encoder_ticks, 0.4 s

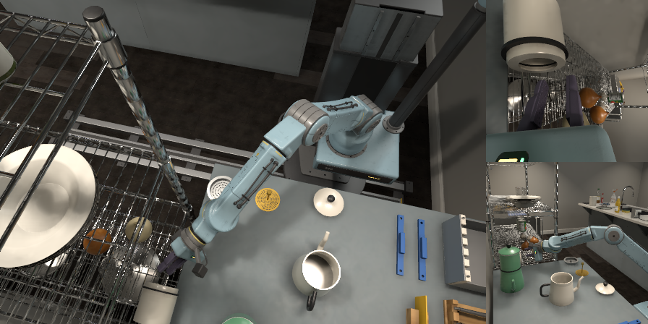R joints 41 48 10 64 -136 8 -127, 728 -484 91, 76 -57 -31, 6 -42 91, 27. Torso joints 302. Camera 799 -265 918, -44 -10 -89, -23 97 0
2512,2597,2166,2781,501,2137,607,27,302

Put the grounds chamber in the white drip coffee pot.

2514,2602,2165,2777,492,2143,605,27,302
